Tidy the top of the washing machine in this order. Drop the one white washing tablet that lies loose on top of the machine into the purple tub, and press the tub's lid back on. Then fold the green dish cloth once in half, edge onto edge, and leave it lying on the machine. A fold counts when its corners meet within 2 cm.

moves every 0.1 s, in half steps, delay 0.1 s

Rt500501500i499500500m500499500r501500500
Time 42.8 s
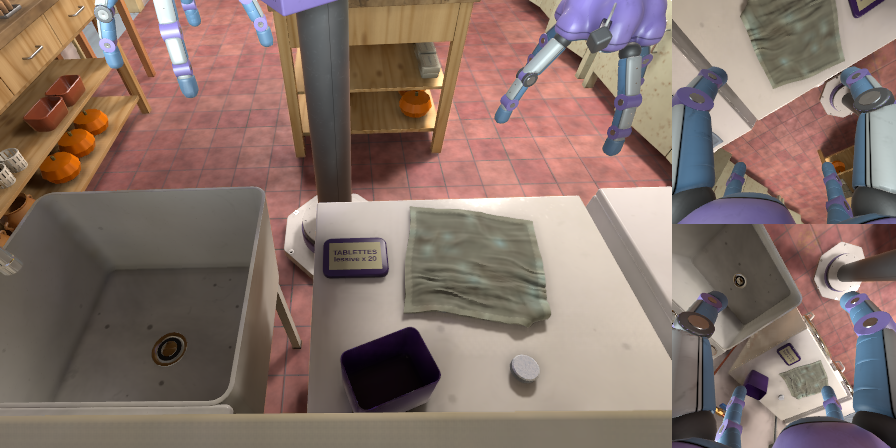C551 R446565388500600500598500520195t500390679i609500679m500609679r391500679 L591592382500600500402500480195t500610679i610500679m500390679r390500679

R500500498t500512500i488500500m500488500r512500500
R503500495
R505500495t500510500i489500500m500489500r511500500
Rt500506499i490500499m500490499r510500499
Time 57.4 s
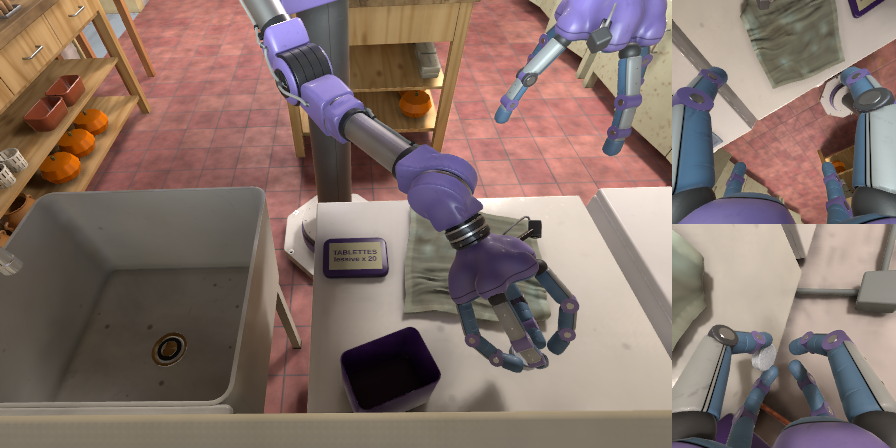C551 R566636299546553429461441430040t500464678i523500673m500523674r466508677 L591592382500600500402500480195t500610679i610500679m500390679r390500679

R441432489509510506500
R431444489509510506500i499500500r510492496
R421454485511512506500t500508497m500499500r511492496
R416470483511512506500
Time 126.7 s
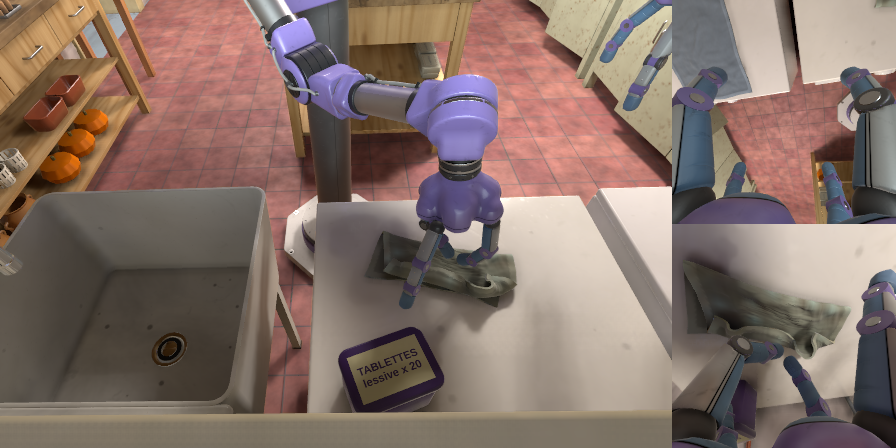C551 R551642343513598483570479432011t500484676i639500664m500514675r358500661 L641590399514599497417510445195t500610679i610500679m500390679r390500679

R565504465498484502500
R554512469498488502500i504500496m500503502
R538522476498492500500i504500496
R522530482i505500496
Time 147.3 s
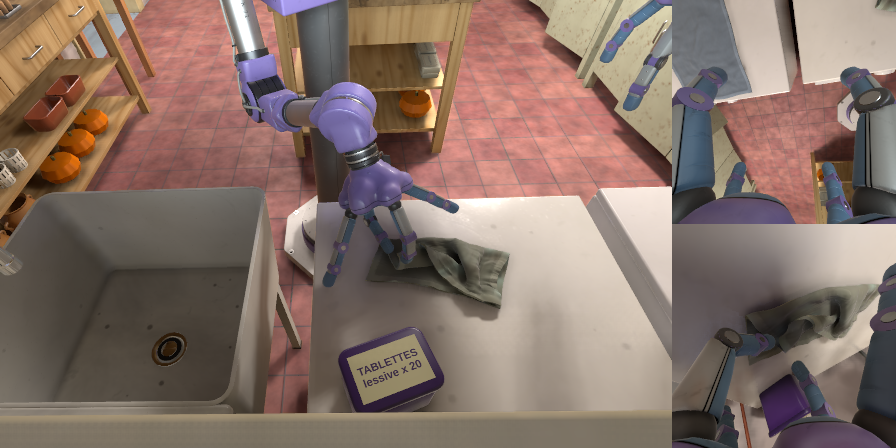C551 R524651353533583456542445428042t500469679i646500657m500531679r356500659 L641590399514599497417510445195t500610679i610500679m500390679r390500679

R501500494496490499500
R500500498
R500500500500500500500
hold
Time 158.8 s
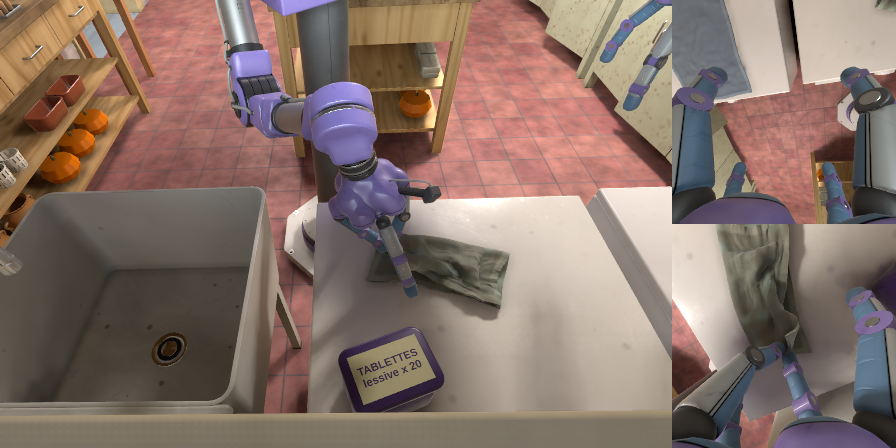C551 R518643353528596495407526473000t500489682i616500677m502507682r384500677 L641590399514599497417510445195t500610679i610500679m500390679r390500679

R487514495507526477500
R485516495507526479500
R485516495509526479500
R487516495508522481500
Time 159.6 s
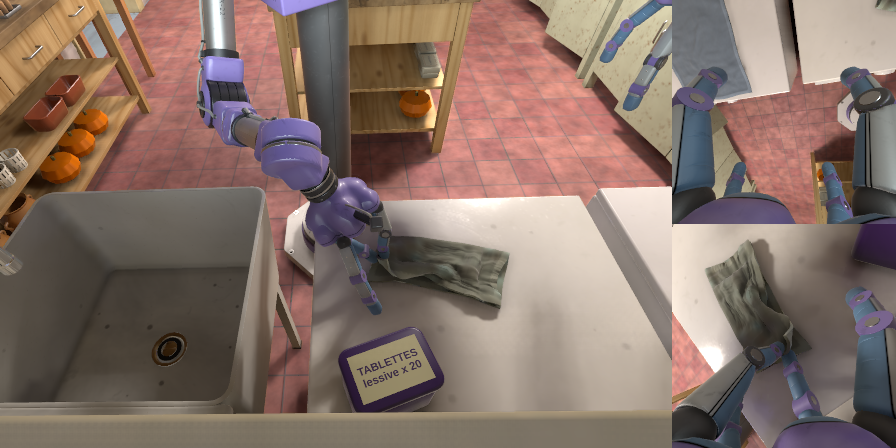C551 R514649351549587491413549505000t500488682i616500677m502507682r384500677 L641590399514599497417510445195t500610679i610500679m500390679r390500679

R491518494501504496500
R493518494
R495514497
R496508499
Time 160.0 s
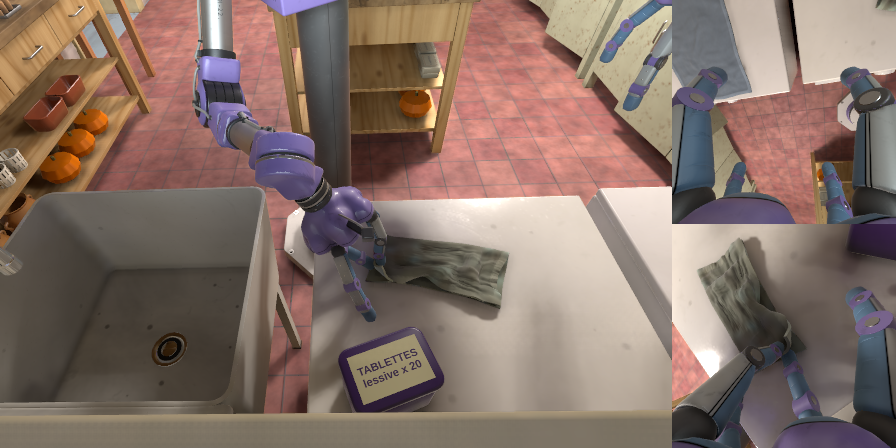C551 R512653350550586491414551507000t500488682i616500677m502507682r384500677 L641590399514599497417510445195t500610679i610500679m500390679r390500679

R498504500500502500500
hold
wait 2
Rt500515491i502500499m498483491r497500499
Rt500506494i514500493m498494495r486500493
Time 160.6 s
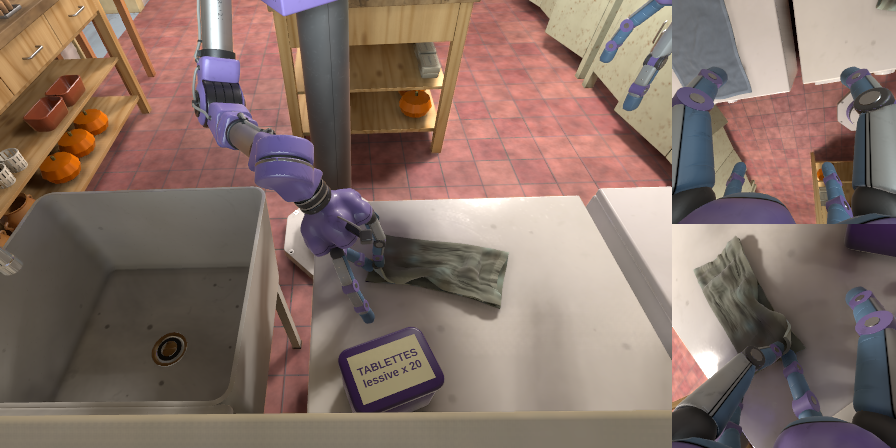C551 R512654350550586490414551508000t500488682i616500677m502507682r384500677 L641590399514599497417510445195t500610679i610500679m500390679r390500679

R498502500500498502500t500494498i517500491m498510500r478500488
R498502500501498504500t500492498i522500486m498517500r483500490
R498502500t500493497i516500489m497519499r484500489
R500502502501500504500t500496498i514500489m499509497r490500492
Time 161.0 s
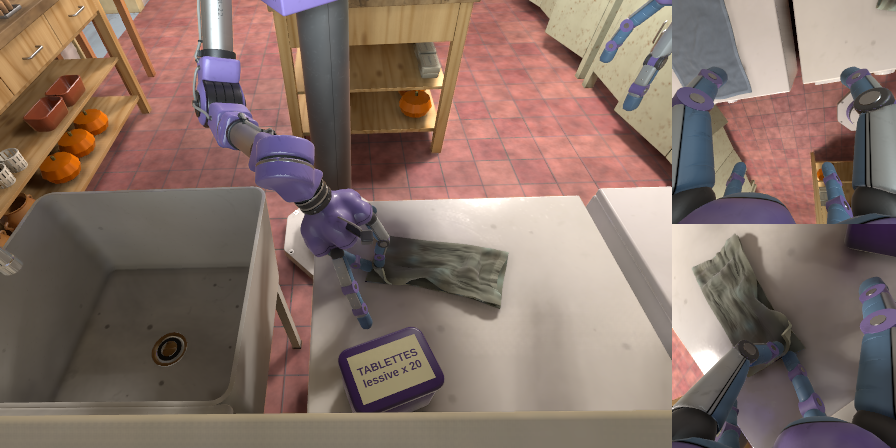C551 R512654350549587491414550507008t500484680i632500668m501512681r366500667 L641590399514599497417510445195t500610679i610500679m500390679r390500679

R498504502t500500499m500501497r491500492
R500504500499498504500m500497499
R498504498r498500498
R497502495
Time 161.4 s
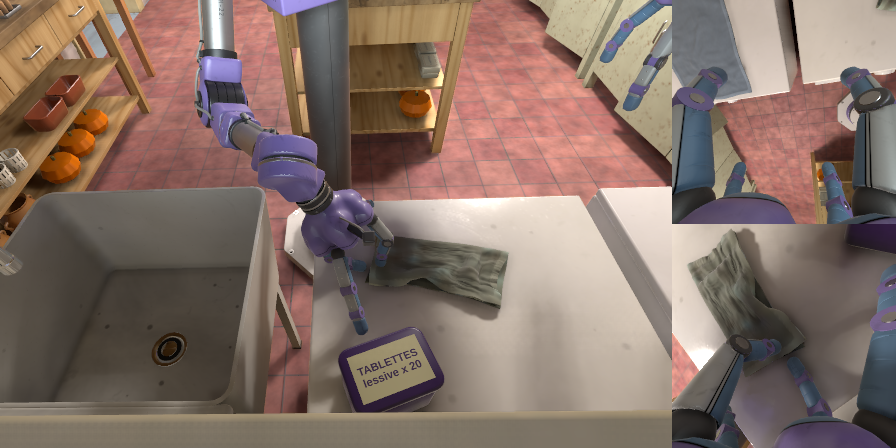C551 R511655350547588491412548507019t500481678i645500658m500520679r357500661 L641590399514599497417510445195t500610679i610500679m500390679r390500679

R494502489r497500497
R493502486r495500496
R491502486
R487502487
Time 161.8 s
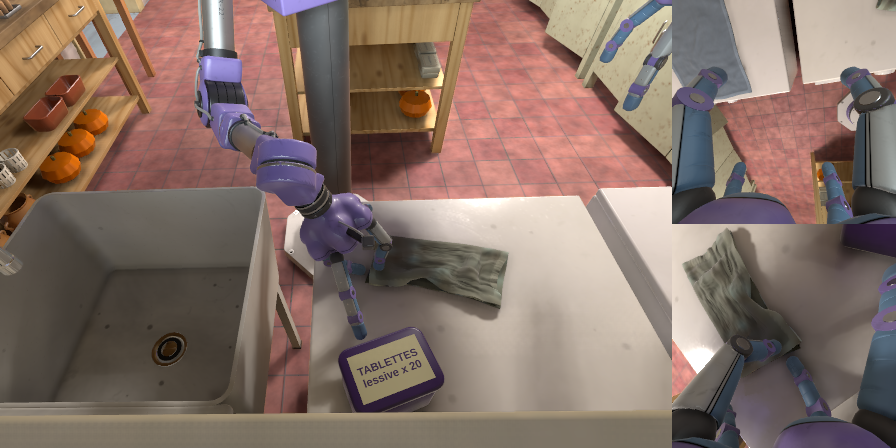C551 R510655348547588491412547506018t500481679i646500658m500519679r358500661 L641590399514599497417510445195t500610679i610500679m500390679r390500679

R482500488
R480500489
R479500491
R479502491
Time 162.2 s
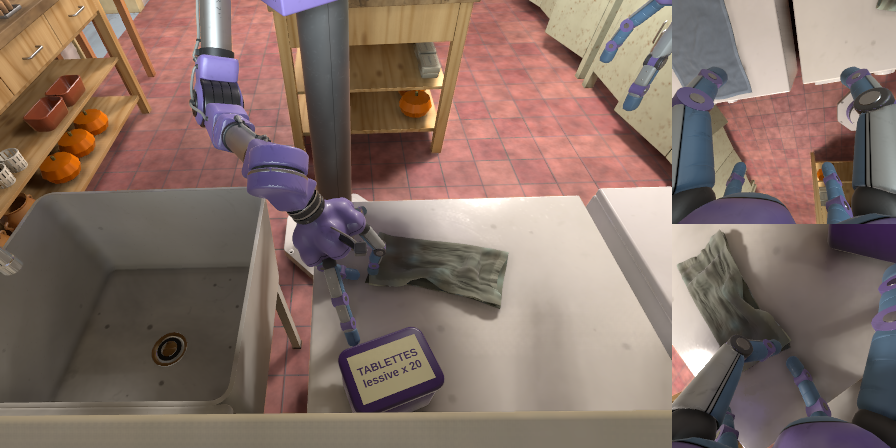C551 R507656346547588491412547506018t500481679i646500658m500519679r355500659 L641590399514599497417510445195t500610679i610500679m500390679r390500679

R480500489
R481498492
R485484495
R488472499
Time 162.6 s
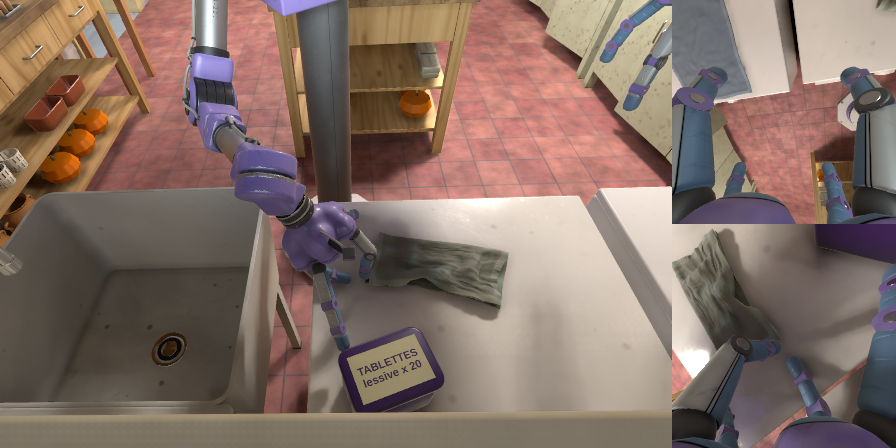C551 R503655344547588491412547506018t500481679i646500658m500519679r355500659 L641590399514599497417510445195t500610679i610500679m500390679r390500679

R493460503
R495458503
R495464503
R498474502
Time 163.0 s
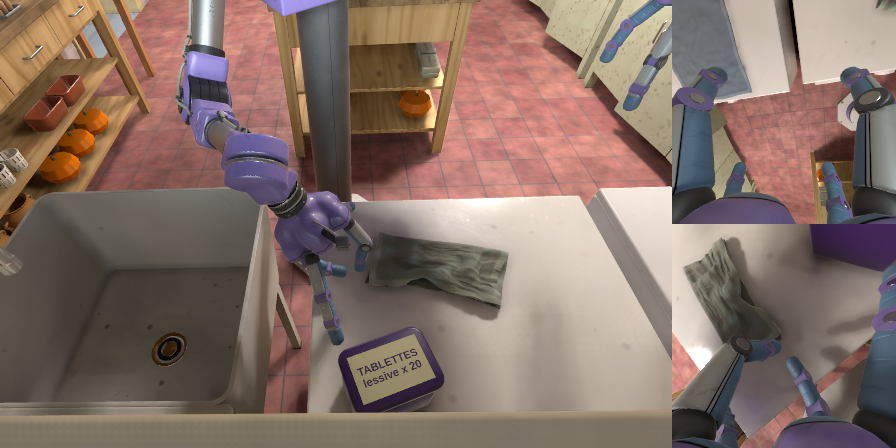C551 R501648344547588491412547506018t500481679i646500658m500519679r355500659 L641590399514599497417510445195t500610679i610500679m500390679r390500679

R500486502
R500494500
hold
hold
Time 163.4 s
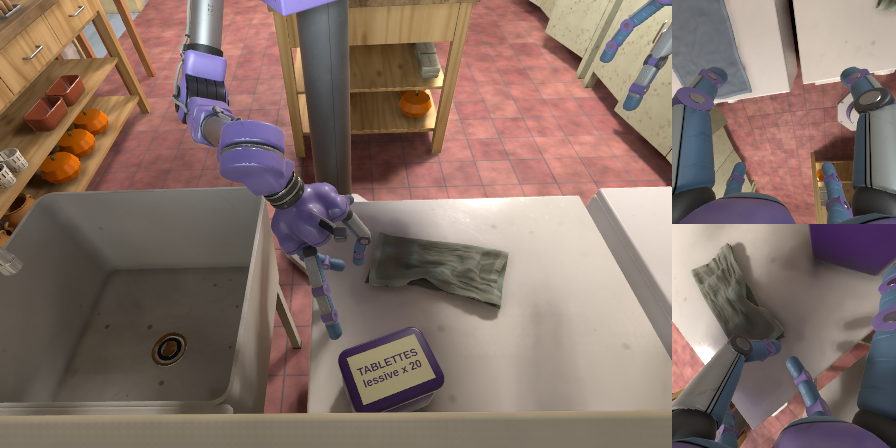C551 R501645344547588491412547506018t500481679i646500658m500519679r355500659 L641590399514599497417510445195t500610679i610500679m500390679r390500679

R495496503500498502500t500488500m500512499
R489490506498496502500t500477500m500524500
R478480507492492500500t500476500m500525500
R467472511487490501500
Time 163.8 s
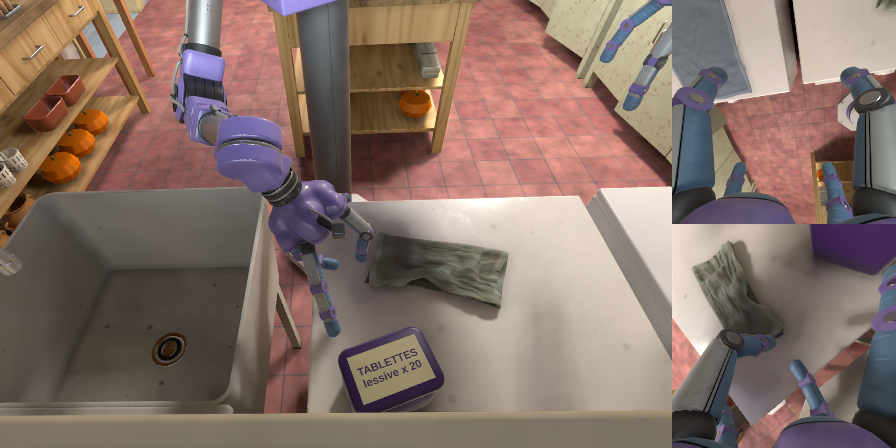C551 R499643345546588491412547504047t500466679i646500658m500532679r355500659 L641590399514599497417510445195t500610679i610500679m500390679r390500679

R455464517485486501500m500508500
R453458518484484500500
R449456519482484500500
R449456519482484500500
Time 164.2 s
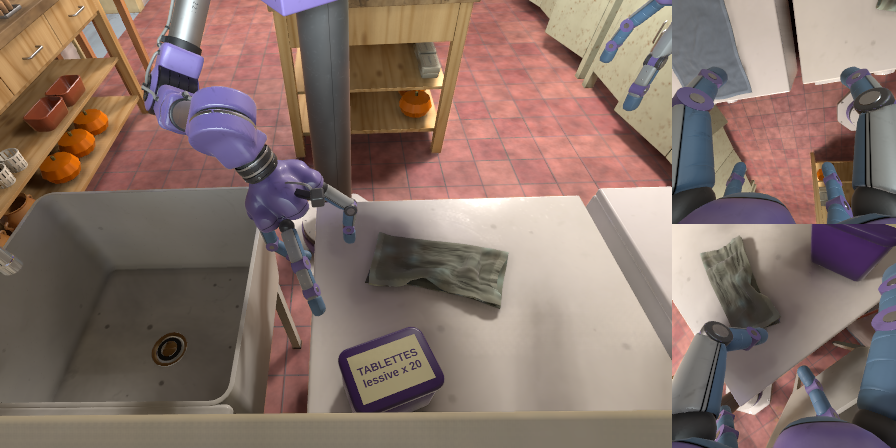C551 R490635348547587485412545489069t500455679i646500658m500544679r355500659 L641590399514599497417510445195t500610679i610500679m500390679r390500679

R449458519484482500500
R453460518485484501500
R458464515487486501500
R464468513488488499500
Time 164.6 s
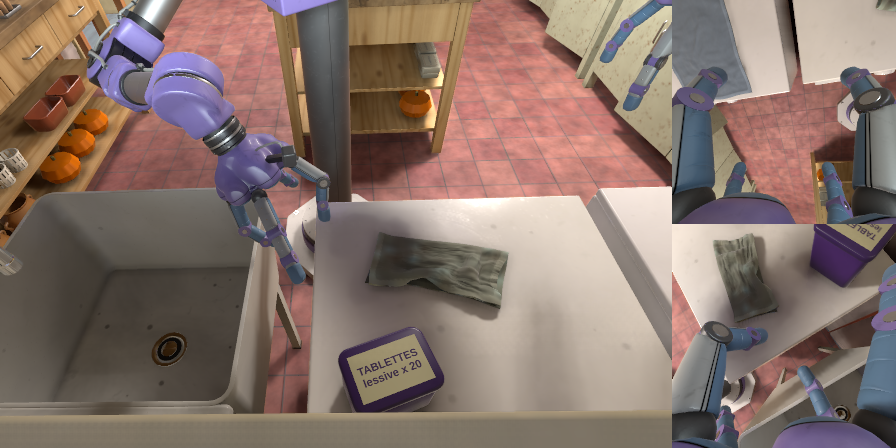C551 R480627352548585479413542474070t500455679i646500658m500545679r355500659 L641590399514599497417510445195t500610679i610500679m500390679r390500679

R471476510490490500500
R480482508494492501500
R489490504
R496496501
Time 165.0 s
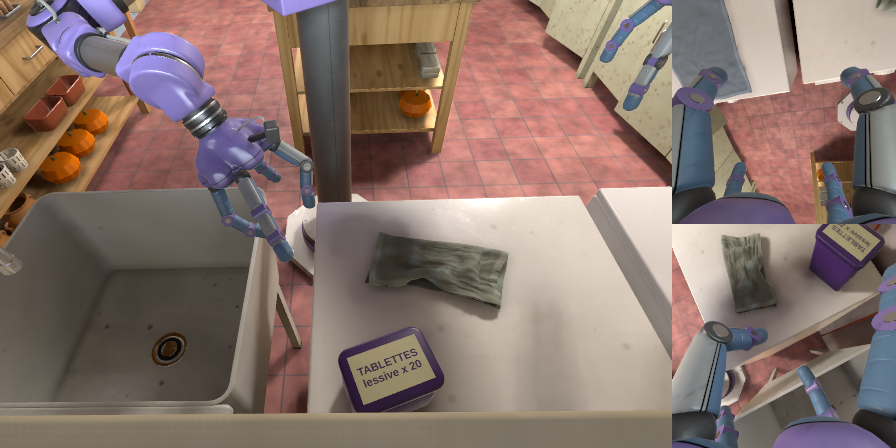C551 R475622354548584477415539465070t500455679i646500658m500545679r355500659 L641590399514599497417510445195t500610679i610500679m500390679r390500679

hold
hold
hold
hold
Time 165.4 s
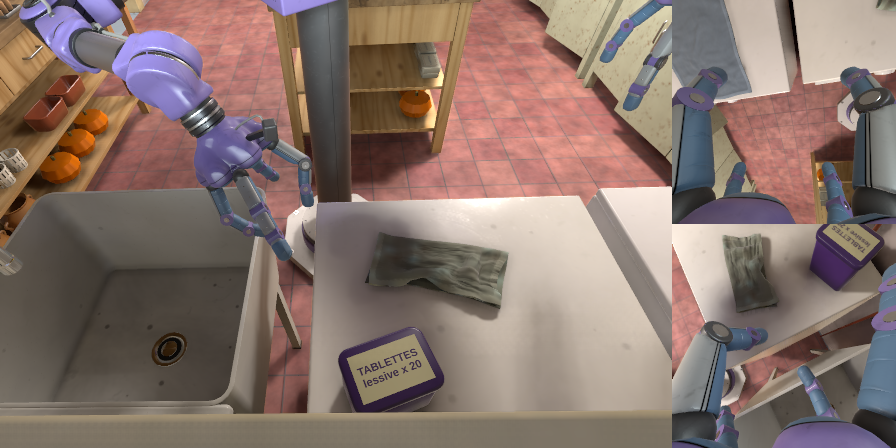C551 R474622354549584477415540466070t500455679i646500658m500545679r355500659 L641590399514599497417510445195t500610679i610500679m500390679r390500679

hold
hold
hold
hold
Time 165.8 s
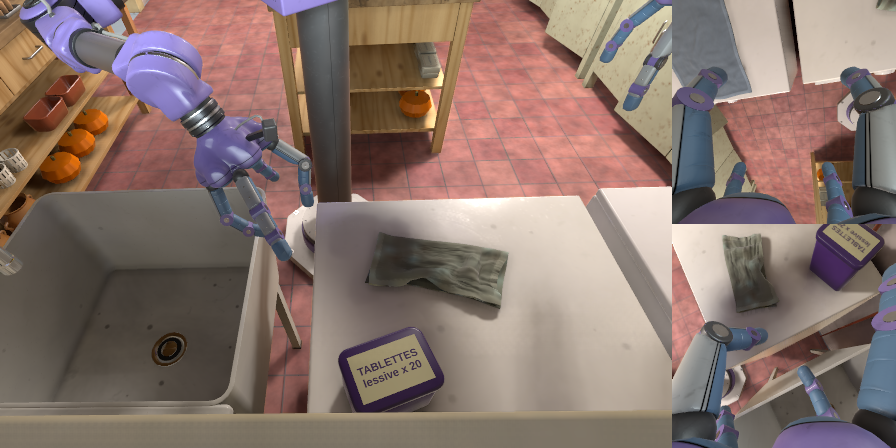C551 R474622354549584477415540466070t500455679i646500658m500545679r355500659 L641590399514599497417510445195t500610679i610500679m500390679r390500679

hold
hold
hold
hold
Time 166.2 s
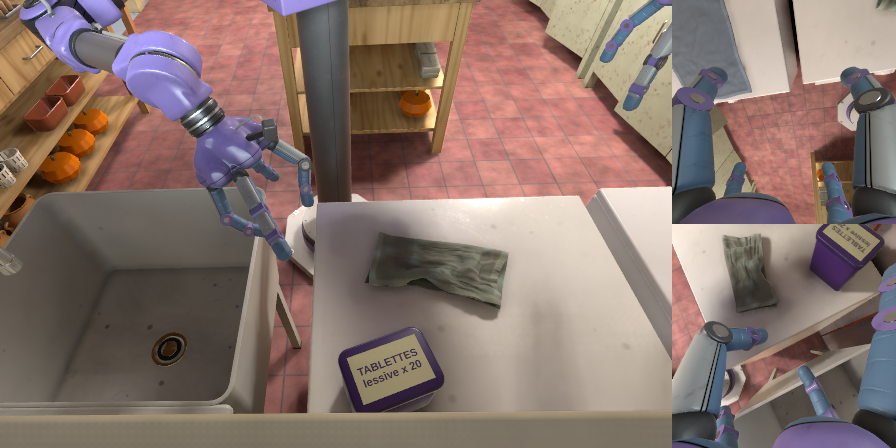C551 R474622354549584477415540466070t500455679i646500658m500545679r355500659 L641590399514599497417510445195t500610679i610500679m500390679r390500679

done
